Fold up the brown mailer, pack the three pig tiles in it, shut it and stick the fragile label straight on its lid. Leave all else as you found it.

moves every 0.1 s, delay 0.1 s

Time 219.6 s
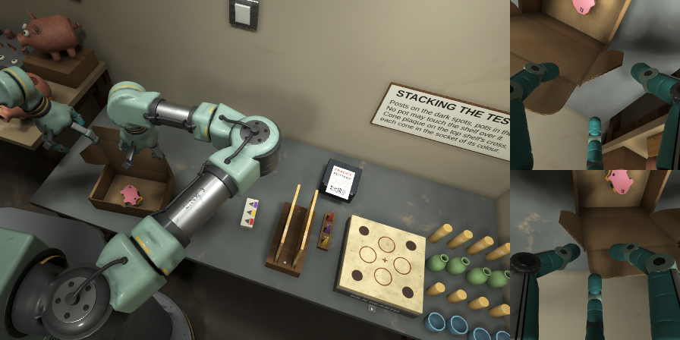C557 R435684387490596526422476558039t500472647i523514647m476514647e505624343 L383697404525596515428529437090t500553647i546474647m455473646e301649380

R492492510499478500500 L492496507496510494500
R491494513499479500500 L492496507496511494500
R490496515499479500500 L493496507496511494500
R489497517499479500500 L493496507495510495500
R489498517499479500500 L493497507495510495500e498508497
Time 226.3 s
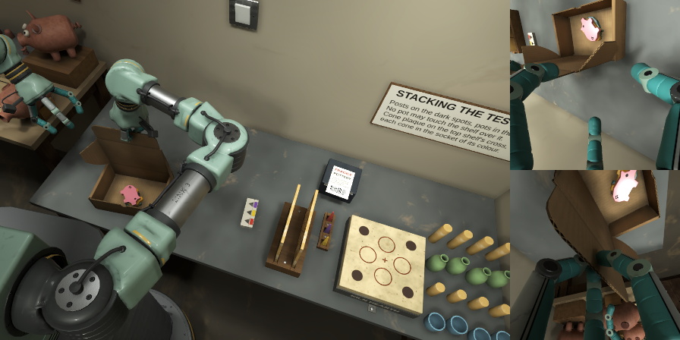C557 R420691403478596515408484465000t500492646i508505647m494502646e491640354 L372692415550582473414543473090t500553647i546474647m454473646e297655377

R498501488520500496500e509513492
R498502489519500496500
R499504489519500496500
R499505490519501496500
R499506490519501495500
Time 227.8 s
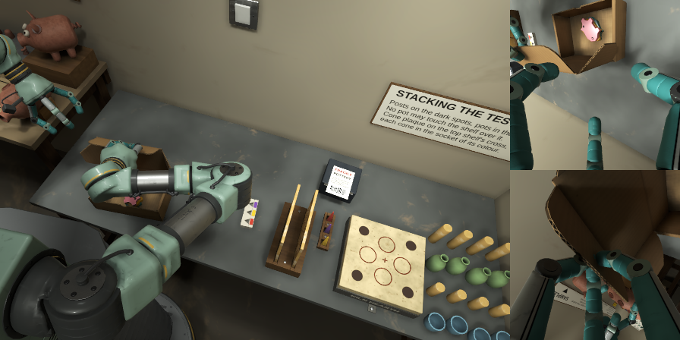C557 R419697394491556582409528471000t500492646i508505647m494502645e494665345 L372692414550582473414543473090t500553647i546474647m454473646e298655377

R499514493503500499500
R499515494i478487484
R500515495i478487484m518491487
R500514497496500500500t500507495i485492489m510496492
R500511498493500501500t500492499i500501496m494504499
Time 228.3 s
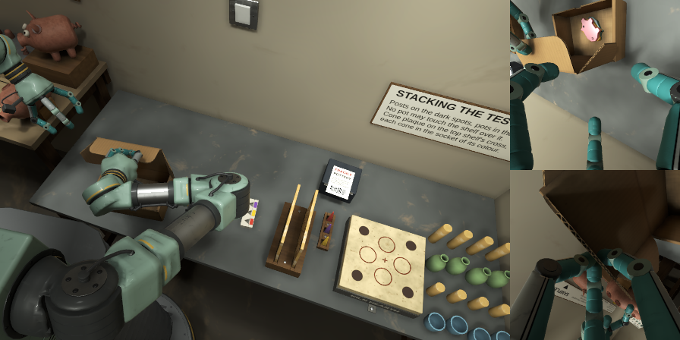C557 R418701392491551586409531473000t500493646i510505648m495502645e493671342 L372692414550582473414543473090t500553647i546474647m454473646e298655377

R500510499491500502500t500482501i510507498m483510501
R501510499490500502500t500480502i511508498m482510502
R502510499489500502500t500479504i511508499
R502509498489501502500t500485502i506504500
R502510498489501502500t500489502i502501500
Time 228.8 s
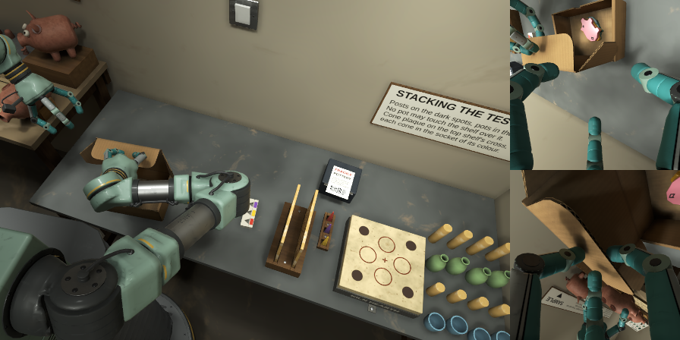C557 R417705391490561579408525469035t500474646i523514646m478512646e494669343 L372692414550582473414543473090t500553647i546474647m454473646e297655377

R502510499489500502500
R502510500490500502500
R503509501490500502500t500498501i499499500
R503509500489500502500t500499501
R502508500490500502500t500501501
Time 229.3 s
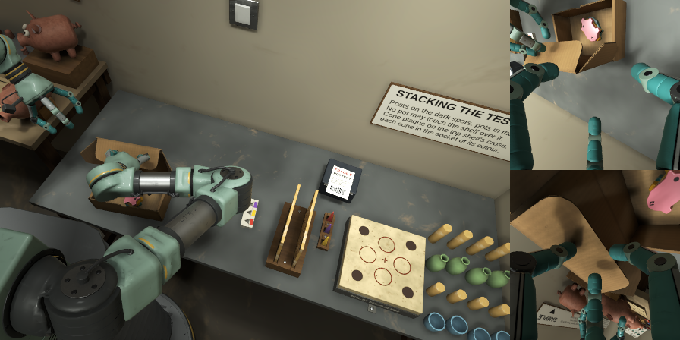C557 R418709391488570570408518466041t500467646i524514646m477513646e494666344 L372692414550582473414543473090t500553647i546474647m454473646e297655377

R501505500493500501500t500502501
Rt500503501
R501501500t500503501
Rt500503500
hold
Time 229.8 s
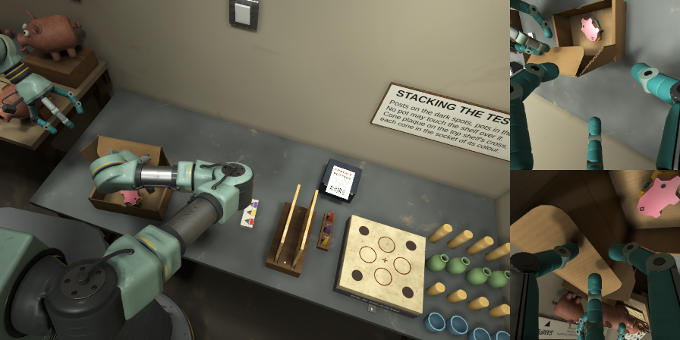C557 R418710391487576564408514465038t500471648i523513646m477513646e495664345 L372692414550582473414543473090t500553647i546474647m454473646e297655377

R501498499t500497500i504502501m496502501 L501499499
R500483497496500501500t500487500i511506501m489507501 L503500499500502499500
R500467495493500502500t500475499i518510500m482511500 L506500499499504498500
R500456498488500503500t500468498i520512500m480512500 L508500499499505497500
R502456502484500503500t500472497 L509500499499505497500
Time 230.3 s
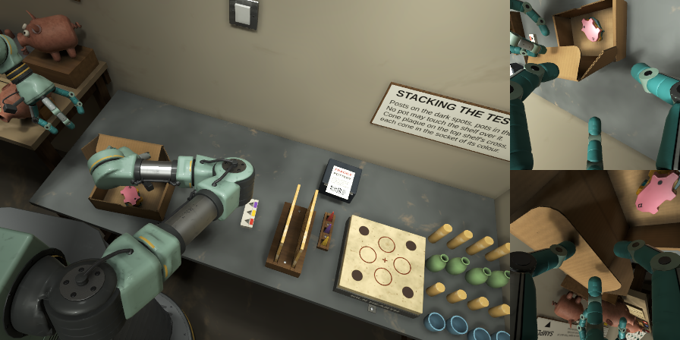C557 R418704390486579559407511464067t500456647i535520647m465520647e496655348 L373692414551581471414545475090t500553647i546474647m454473646e299655378

R505461507481501504500t500490499 L509500499500505497500
R508468508479501506500t500504501 L509500499499505497500
R511478508480503509500t500509502 L509500499499505497500
R514487507482506511500t500507501 L509501499499505497500
R517495507483508511500 L509501499500505497500
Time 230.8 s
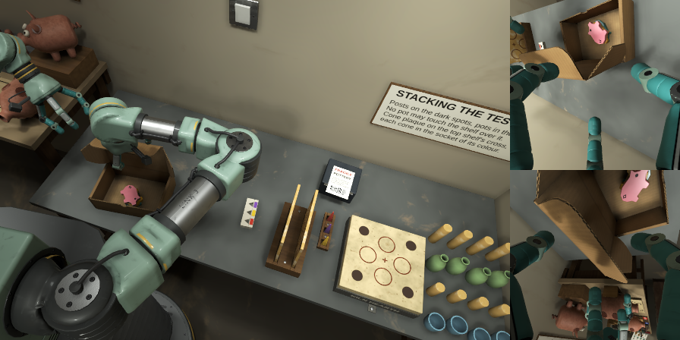C557 R420690392481591536407495465092t500443646i546527647m454527647e498640349 L377693415552579466415548480090t500553647i546474647m454473646e303656379

R519500507484509511500 L509500499499505497500
R520502507484509511500 L509500499499505497500
R520504507484510512500 L508500500499505497500
R521503507484510512500 L508500499499505497500
R521504506484509511500 L508500499500505497500
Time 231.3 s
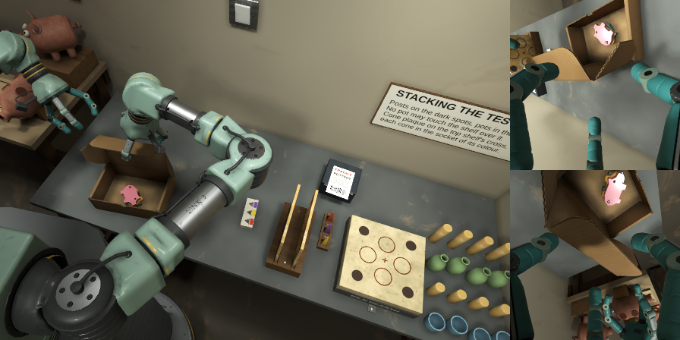C557 R429690396467594512406469485091t500446647i546527647m454527647e503641344 L381694415553575461416553487090t500553647i546474647m454473646e310657381

R521504506484509511500 L508501499500505497500
R520504506483509511500 L508502498499505497500
R520504507483509511500 L507503497499504498500
R520504507484509511500 L507504496
R520504506484509511500 L507505495
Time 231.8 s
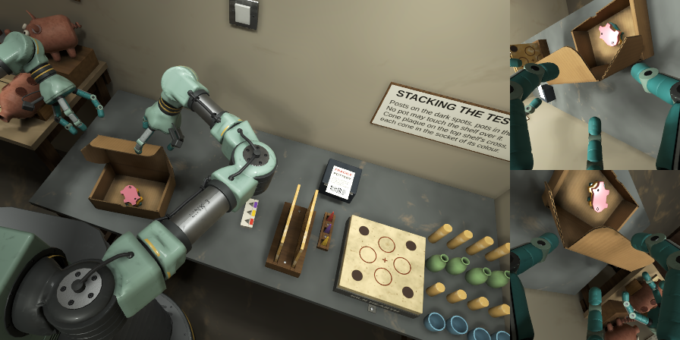C557 R437692399453588495412454507091t500446647i546527647m454527647e504643343 L384695415553572456417556493090t500553647i546474647m454473646e314658382

R520504506484509511500 L506505494
R518504506484509511500 L505505494
R515506504485509511500 L504505495
R504512501489507508500 L504504495
R494517497 L503503496
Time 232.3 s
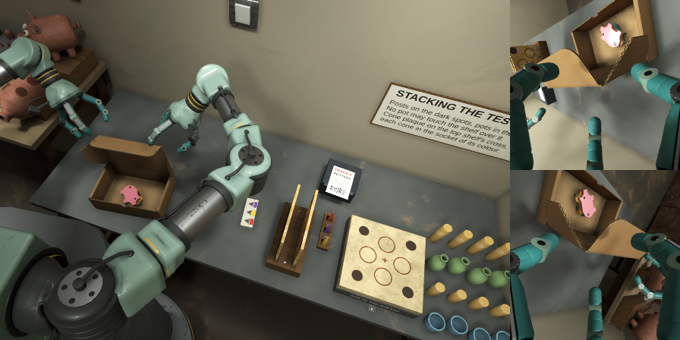C557 R445694402437575481424444533091t500446647i546527647m454527647e502647345 L387698413553572456417556493090t500553647i546474647m454473646e315660382

R491513496
L500500498
R498499498500500500500
L500499498
hold
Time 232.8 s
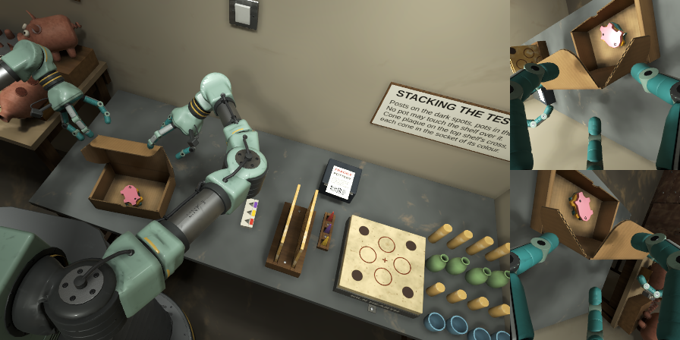C557 R444699402434572479427443538091t500446647i546527647m454527647e500651345 L388699413553572456418556493090t500553647i546474647m454473646e315661381

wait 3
L499499498
R499498499
hold
L499498499
R499499498
hold
R498502501498500500500 L503502500498500500500
R495507507493500501500e473508519 L508507503493500502500
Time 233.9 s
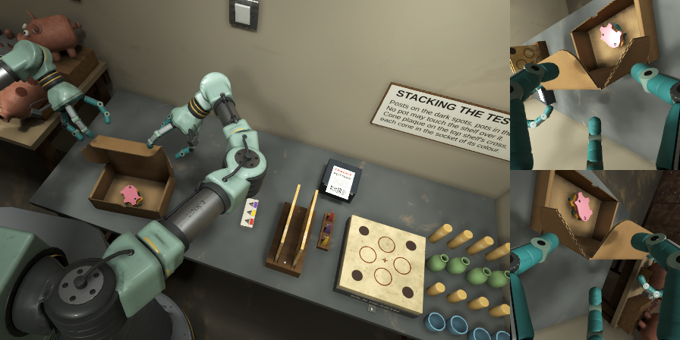C557 R443699402434572479427444538091t500446647i546527647m454527647e500651346 L388699413553572456418556493090t500553647i546474647m454473646e316661382

R492511508491500502500e467512521 L511511503491500502500
R490512503e475514515 L510511500
R492509497499498499500t500504500i497498500m503498500e487512506 L506508495500502502500t500497500i497502500m503502500
R493504492503495495500e493509503 L503504490505505503500t500488499i485509498m515509498
R494501490504492492500t500504500i496498500m504498500e493504503 L501501489507508505500t500495500i496502500m504503500
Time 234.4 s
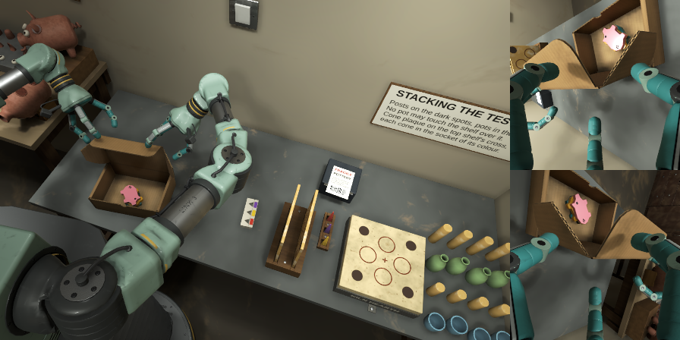C557 R440704404434570472426446541088t500448647i545526647m455526647e492656350 L392704413550570449416553490087t500552647i545474647m456474646e323662383

R495500491505492490500t500501500i499499500m501499500 L500501490509508506500t500495500i495503500m505503500
R496501492506493489500t500508499i490494499m510494499 L500501491510507507500i501499501m498499501
R497502493507495489500t500503500i497498500m503498500 L500502492511505507500
R498502493508497488500t500505500i496498500m504498500 L499503492512503508500t500498500i497502500m503502500
R498502493508498488500t500504500i494496499m505497499 L499502492513502508500t500491499i487507498m513507498
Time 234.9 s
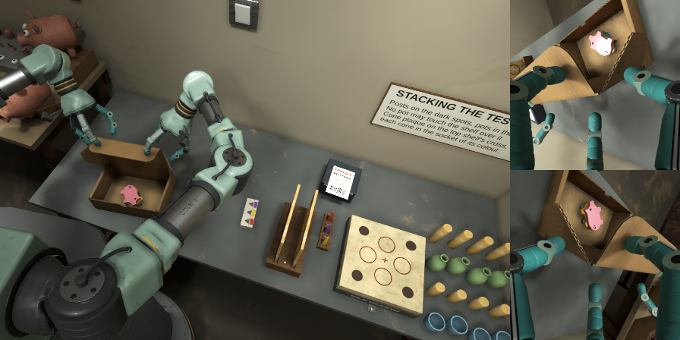C557 R439705400449582473415456528073t500455646i539522647m462522647e494655349 L392705410537582456411544507073t500545646i539477647m461478647e322661383

R498502493509499487500t500512498i485491497m515492497 L499502492513501508500t500483497i478513494m522512494
R498502493509500487500t500521495i474485491m526485491 L499503493514500508500t500474492i468519487m531518487
R498503494509502486500t500500501i500500501m500500501 L498504495514498508500t500502501i503499501m494497502
R498503495509503486500t500495502 L499503495515497509500t500511503i513494504
R498502495508505489500t500491503i514508505 L499503495512495507500t500516505i518490506m480488507
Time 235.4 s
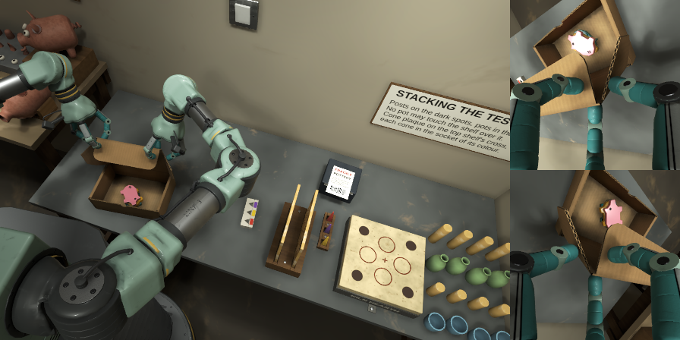C557 R439708398467593486407471523042t500467645i524514644m476514644e497652347 L391707407525593475405529514036t500529644i522487643m480488643e318660383

R498501495504507494500i509505502 L500502494507493504500t500505501i513493503m491495502
R497501495501510498500t500501500m499501500 L501500494502490501500t500499500i506497501m499499500
R496500495500510500500t500501500 L502500494500490500500i501500501
R495500495500510501500t500503499i496498499m503498499 L502499494500490499500t500498500i496502499m503502499
R495500495500509501500t500506499i490495498m507495499 L502499494500491499500t500494499i490505498m508504498
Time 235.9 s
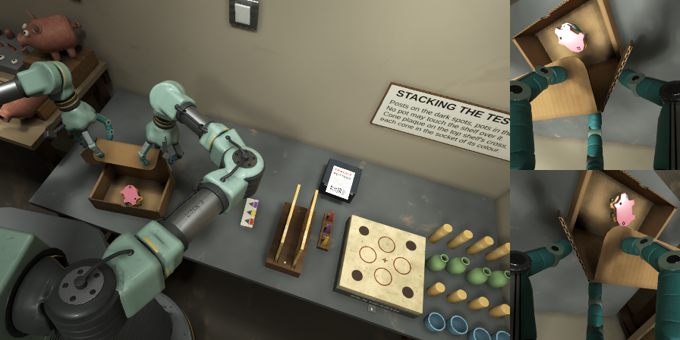C557 R438708397473596494408476532062t500462647i537521647m467519646e499652346 L392708406522596485403523505064t500538647i539478648m467481647e316659382

R494500495500509501500 L503499493499491499500m507504498
R494499496500508501500m505497499 L504500493499492499500t500494499i491504498m507504499
R494499497500507501500 L504500494499494499500t500494499i494503499m505503500
R493500497500505501500t500505499i493497499m504498499 L504500494500495499500t500493499m504502500
R493500497500504501500 L505499494500496499500m504502499
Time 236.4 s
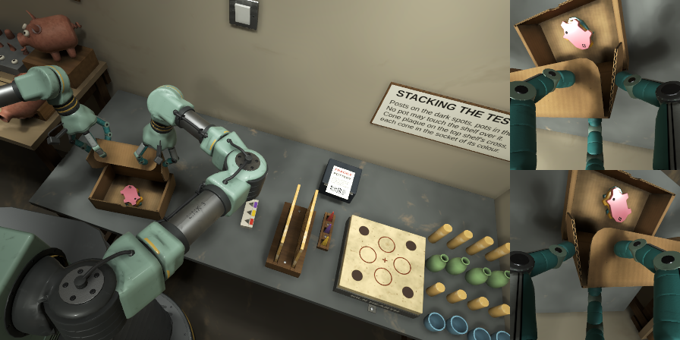C557 R435709395471596498414475545048t500466646i529515645m474515645e500652345 L393709404526596487403525492047t500533646i529485646m475486645e314660382

R492500497501503501500t500506499i496499500 L506499494500496498500t500494499i496501500m505502499
R493501494503502501500i497501500m504499500 L505501491502498498500t500493498i496502499m507503498
R493503489507500500500t500503500i500503501m502500501 L502503486506500497500t500495499i498501500m505501499e494513494
R494505484510499499500t500502500i501504501m500501501 L499505482510502497500t500496499i500499501m503500500e489516491
R493506481512499498500t500502500i502504501m499501500 L499506480512502496500t500497500i501499501m501499501
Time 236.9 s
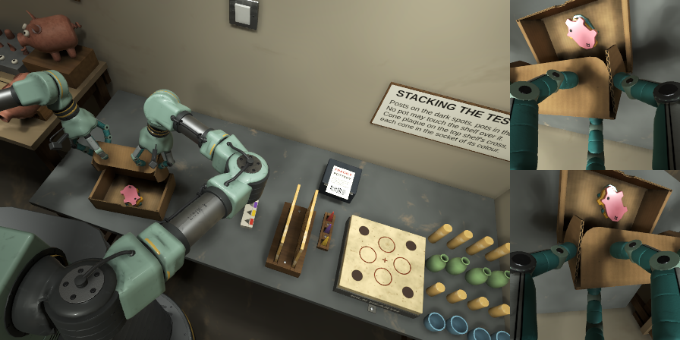C557 R433710393470595504416472546044t500468646i527513645m475513646e503654342 L394710401528596493404528490043t500532646i527486645m476488645e311664380

R494507481513499498500t500502500i502502501m498501500 L499507480512502496500i501498501m500499501
R494509482513498497500i501501500m499501500 L499509481512502496500t500497499m500498500
R494510483513498497500t500501499m499502500 L499510482512502497500t500497499i500499500
R494510483513498497500 L499511482513502497500i500499500
R494511483513498498500i501500500m499501500 L499512482513502497500t500498500m500499500
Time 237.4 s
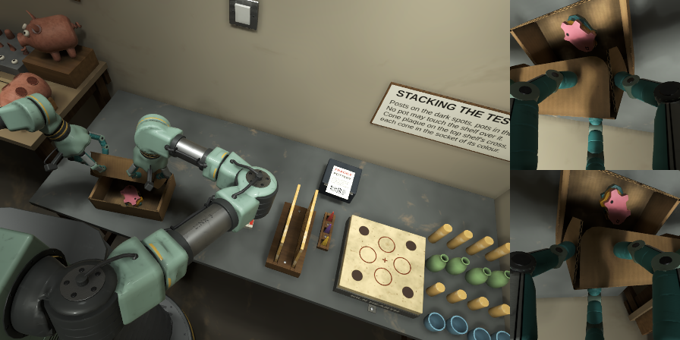C557 R431713386474594520414468539048t500466647i528516646m474514646e506659337 L393713394532594509405533497046t500533646i528485646m475486646e306669375

R494513483513498497500t500499500i502501501m496502501 L499514482513502497500i501499500
R495514485513498496500m496502501 L499515483513502498500m499499501
R496513488511499496500 L500513486511501499500
R497508493506499498500i501501500 L500508492506501499500
R499503497t500502500
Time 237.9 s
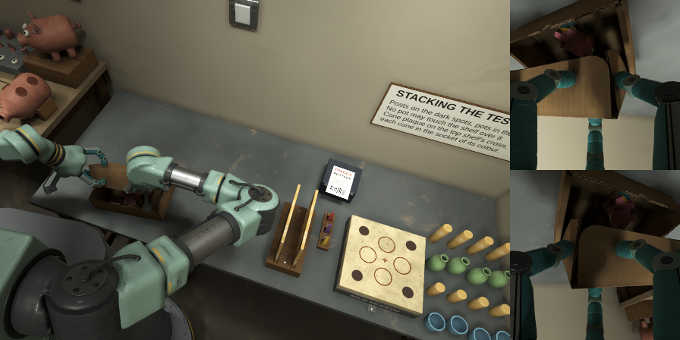C557 R429719379478589539411465529054t500463647i530517647m470517647e508668331 L392719387535589528406534507049t500534647i530484646m474485646e303678369

hold
hold
Rt500503500 L500499499
hold
hold
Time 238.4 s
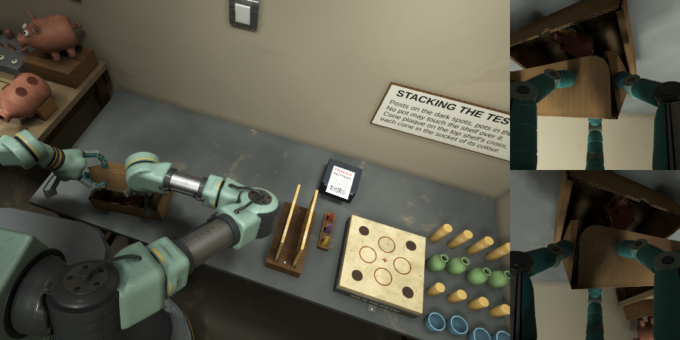C557 R430720379478589539411465529055t500464647i531518647m470517647e508668330 L392720386536589528407535507049t500534647i530484646m473485647e302679368

Rt500503500
hold
R499502498502500499500 L500502498502500500500
R498510494507499497500i499500500 L500511494508501500500
R497517490512499495500 L500519490513501499500
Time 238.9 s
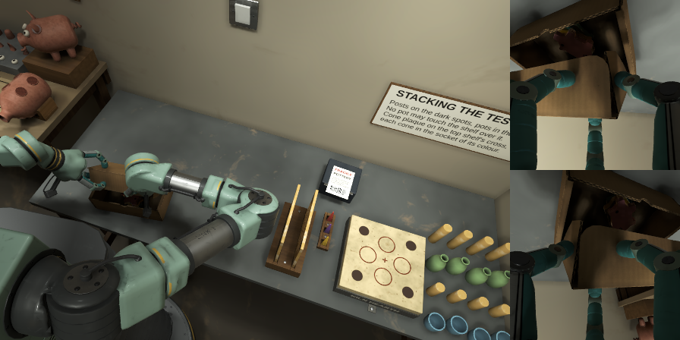C557 R430720379478589540411465528054t500465647i531518647m470517647e508668330 L392720386536589529407535508049t500533647i530484646m473485647e302679368

R496519489514499495500t500502499 L500521489515501499500
R496518490513499495500 L499519490514501499500
R497516492512499496500t500503499 L499517492513501499500
R498515493512499496500 L499516494512501499500
R499514495512499496500 L499516495512501499500
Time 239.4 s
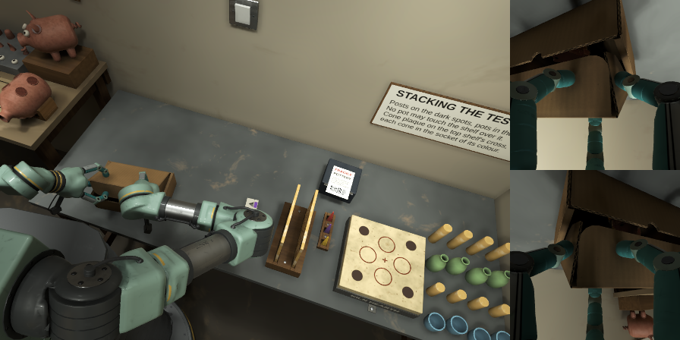C557 R429729375483581557408467520054t500464647i531518647m470517647e506680324 L392728383537580547407533517050t500533647i531484647m473485647e301689359

R500512495t500501499i502501500m498501500 L498514495t500499500
R502505494498500500500 L495506495498500501500i499500500m501500500
R504498492487500502500 L493500495488500503500t500501500i501500500m499500500
R505496490481500504500 L490498494481500505500t500502500i502499500m499500500
R505500487478500505500t500500499 L490501491479500505500t500503500i503499500m498500500
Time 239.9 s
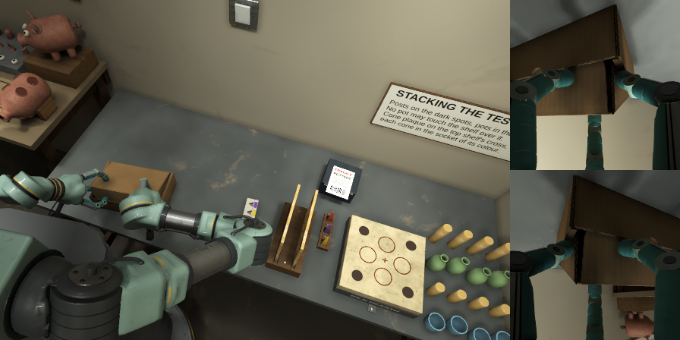C557 R430732372483583553407468521057t500465646i532519647m468518647e507681321 L390732380536583543407532516055t500535647i532483647m469481647e299691357

R504504487478500505500t500498501 L491505490478500505500i501500500m500501499
R502507489479500505500t500498501 L494507490479500505500
R500509492483500504500 L496509492482500504500m503503499
R499510495487500503500 L498510495486500503500m504503499
R499510497 L499511497m505503499
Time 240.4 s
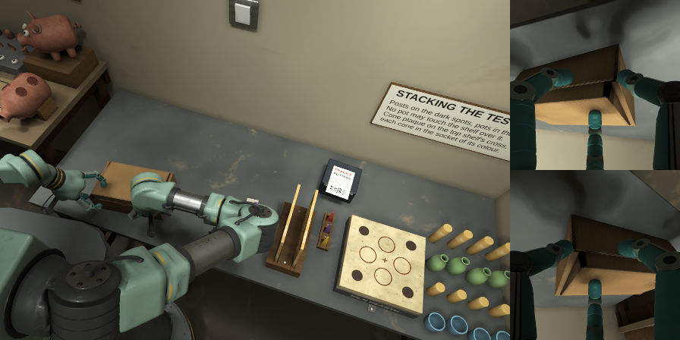C557 R431735367478594528409470530059t500463647i532519647m467519647e508675324 L387735376531593518405530507059t500537647i533483647m466481647e299685362

R499509498 L500509498m505504499
R499505498499500500500 L499506497
Lm505503499
R500499499
hold
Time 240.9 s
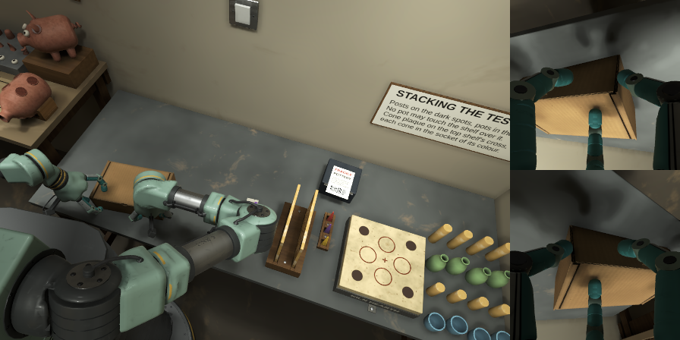C557 R431739367477595523410471531059t500463647i532519647m468519647e508676325 L387739375530594514405530506057t500537647i533483647m469482646e299686361

Lm503503500
hold
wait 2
R503483497 L496484499
R507468496500499499500t500504500i496498500m504498500 L493470500500501501500t500494500i495501500m505503500
R511464498501494496500t500512500i490494500m510494500 L493466504501507502500t500486499i489505500m510505500
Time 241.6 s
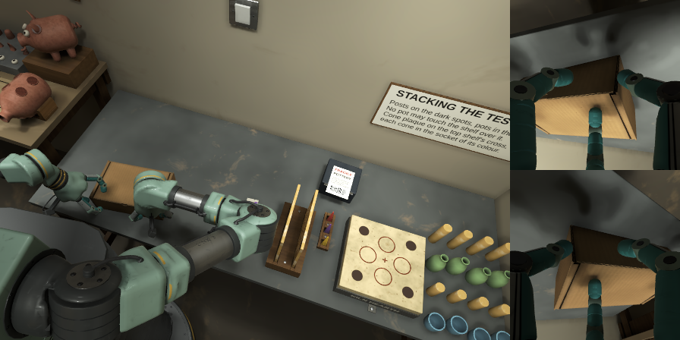C557 R431737367477595523410471531058t500463647i532519647m468519647e508675325 L386738375530594513405530506056t500537647i533483647m471484646e299685362

R512472501502489492500t500509498i489494497m511494497 L495475507501513503500i489505500m505502500
R513481505502484489500t500502500i498499500m502499500 L497485510501518504500t500494499i494503500m505502500
R514485507503483487500t500502499i497498499m503499499 L498489512502520504500t500497500i495503500m503501500
R514488508503482487500t500514495i484491493m516491493 L498492512502521504500t500495498i493504497m508504497
R514488508503482487500t500502501i499499501m501499501 L498492512502521504500t500498500i498501500m502501500
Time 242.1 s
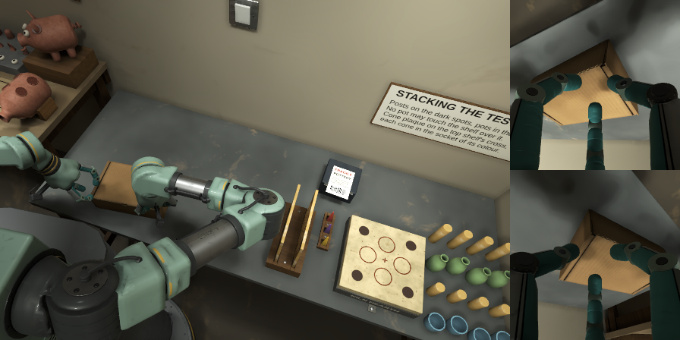C557 R438725368486596523402484511039t500472646i524514646m476514646e511663330 L384727379528596508407524529033t500524646i522488647m479488647e298675369

R515488508503482487500t500506499i492495498m508495498 L498493512502521505500t500494498i491505497m508505497
R515488508502483487500t500513495i484491492m516491492 L498493512502521505500t500502501i501499501m498499501
R515487508503483487500t500497501i504502502m496503502 L499493513502521505500t500502501i502499501
R515487508503483487500m491505504 L498492513502520504500
R515488508503482487500 L498493513502520504500
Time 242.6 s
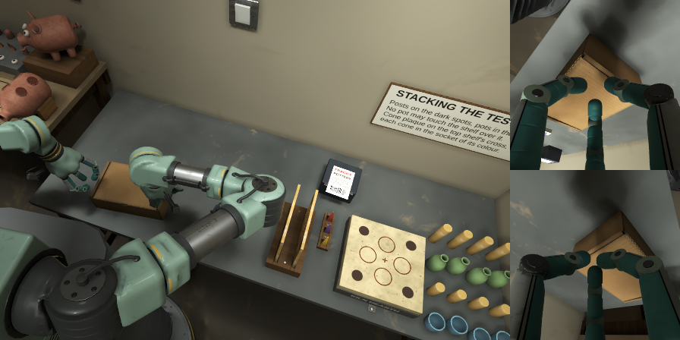C557 R444720373498597526401502485006t500486642i508505640m492505640e511657333 L383725385523597503419517556025t500522646i518490646m483490646e300670372

R515488508503482487500 L498493513502520504500
R515488508503483487500 L499493513502521505500
R515488507503483487500 L499492512502521504500e510496506
R515488508503483487500 L498493512503521504500
R515488508503483487500 L498493513503521504500
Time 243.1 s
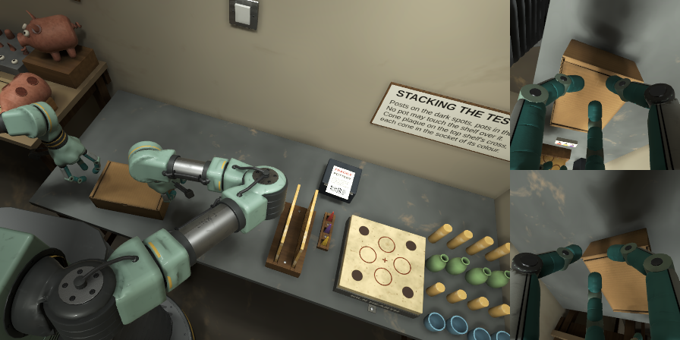C557 R452715377509594532412523459034t500474646i522512647m478512647e511652334 L382722391516599499440511580029t500523647i520489647m481489646e304666376

R515488508503483487500 L498493513503521505500
R515488508503482487500 L498493512502520505500
R515488507502482487500 L498493512502520505500
R515488507502483488500 L499493512502520504500
R515488508503483488500 L499492512502521504500
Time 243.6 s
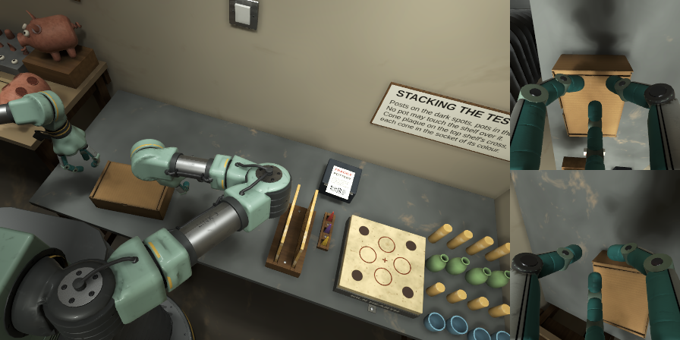C557 R460710382519589541435543437034t500474646i522512647m478513647e514647333 L381719398508600498472504596029t500523647i520489647m481489646e309663379

R515488508503483487500 L498492513502521504500
R515488508503482487500 L498493513502521505500
R516488507503482487500 L498493511502519504500
R516488507503482487500 L498495508502513503500
R516488507503483487500 L499497503
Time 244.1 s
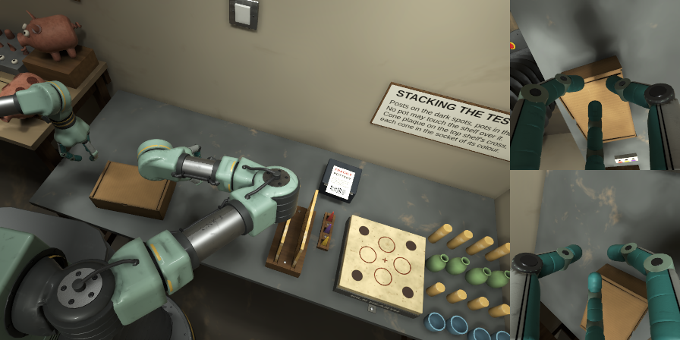C557 R466705386523583550462555426034t500474646i522512647m478513647e517646329 L380717403501600499502501600029t500523647i520489647m481489646e313661381

R515488508503483487500
R515488508503483488500
R515488508503482488500
R516488507503482487500
R516488507504482487500
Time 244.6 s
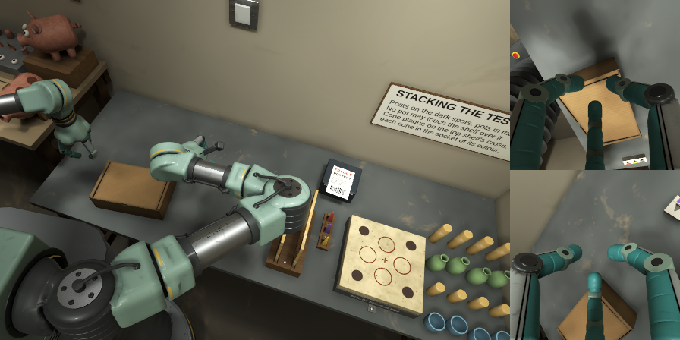C557 R474700391523576561495563423034t500474646i522512647m478513647e521644323 L380716405500600500507500600029t500523647i520489647m481489646e313660381

R515488508503482487500
R515488508503483487500
R515488508503483487500
R515488507503482487500
R516488508503482488500
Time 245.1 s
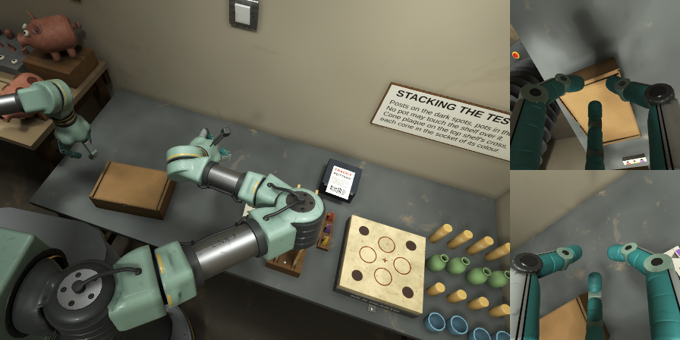C557 R482695396519567571533564431034t500474646i522512647m478513647e527641312 L380716404500600500507500600029t500523647i520489647m481489646e313661381

R516488508503482488500
R515488507503483488500
R509491504502488491500
R504495501
hold
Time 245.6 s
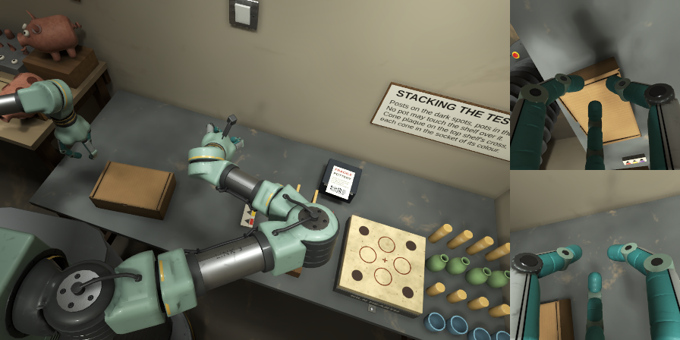C557 R488690399511562578559559445034t500474646i522512647m478513647e530639305 L380716404500600500507500600029t500523647i520489647m481489646e313661381

hold
hold
hold
hold
B500496500
B499488500
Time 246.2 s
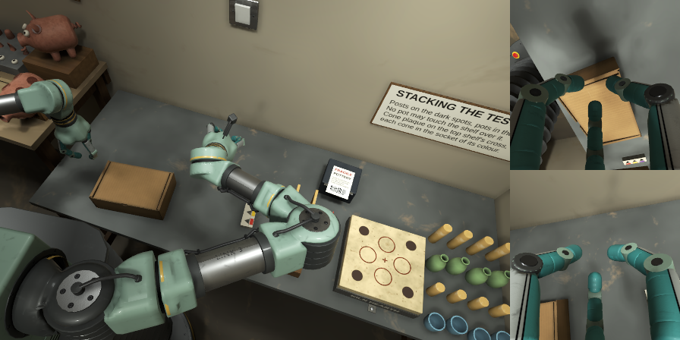C557 R488690399511562578559559445034t500474646i522512647m478513647e530639305 L380716404500600500507500600029t500523647i520489647m481489646e313661381

B498479500
B497471500
B497464500
B496457500
B496451501
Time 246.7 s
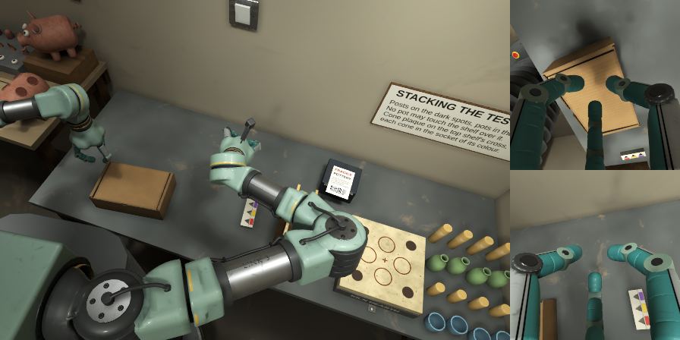C557 R502690395512562578559559445034t500474646i522512647m478513647e542639301 L393716400500600500507500600029t500523647i520489647m481489646e325660378

B495446501
B495442501
B494439500
B494438500
B494437500
